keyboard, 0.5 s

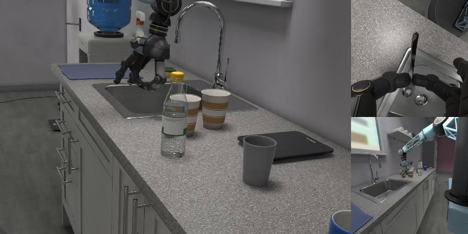R -83 341 1402, -20 98 -4, -72 -12 68, 0, tips 0 -10 156, 30 94 176, 0 14 159, -30 95 176. Camera 606, 2 29 96, 100 -6 0

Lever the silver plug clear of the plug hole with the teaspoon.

> d3 r26 w44 k10 q33 j7 x1
